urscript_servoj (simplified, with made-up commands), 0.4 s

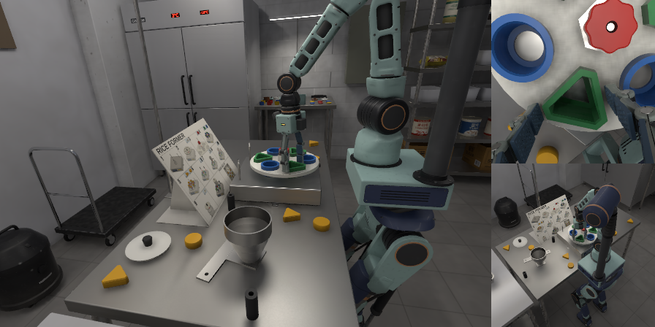R joints -20 2 -30 142 4 40 18, 291 -36 139, -6 3 -100, -51 -86 0, 82. Torso joints 397. Base. Camera 257 839 502, 22 -90 -38, -98 -21 -6
servoj([-0.3563, 0.0416, -0.5237, 2.4748, 0.0653, 0.6941, 0.3141])
rq_move(104)
set_torso([0.397])
set_base([0.000, 0.000, 0.0000])

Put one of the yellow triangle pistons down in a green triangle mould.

servoj([-0.3599, 0.0112, -0.5219, 2.4657, 0.0396, 0.7284, 0.3408])
rq_move(103)
set_base([0.000, 0.000, -0.0001])
